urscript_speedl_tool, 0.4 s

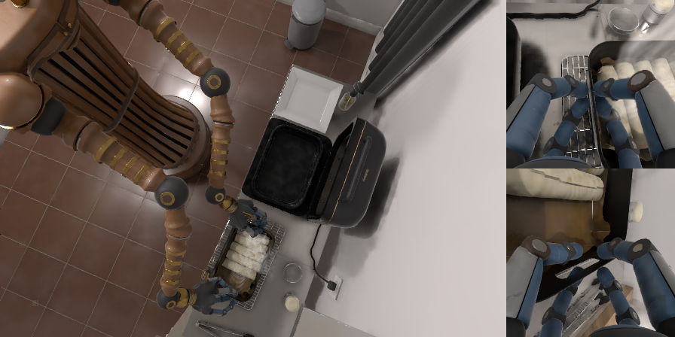R -104 1324 -336, 76 63 -14, 21 -45 -87, 36, tips 0 -28 178, 27 0 179, 0 27 179, -26 0 179. L 22 1323 -49, 62 63 -47, 6 -63 -77, 13, tips 0 18 173, 16 -1 173, 0 -15 172, -15 3 172. Camera 1411, -1 99 16, 100 1 0

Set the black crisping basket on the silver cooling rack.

speedl(in_tool([0.053, 0.045, -0.089, 0.00, 0.00, 0.00]), a=5) # right
rq_move(210) # right
set_thumb([0.000, 0.003, 0.000]) # right
set_index([0.000, 0.000, 0.000]) # right
set_middle([0.000, 0.000, 0.000]) # right
set_ring([0.000, 0.000, 0.000]) # right
speedl(in_tool([0.043, 0.052, -0.088, 0.00, 0.00, 0.00]), a=5) # left
rq_move(236) # left
set_thumb([0.000, 0.000, 0.000]) # left
set_index([0.004, 0.001, 0.003]) # left
set_middle([0.000, -0.004, 0.002]) # left
set_ring([-0.006, -0.001, 0.003]) # left
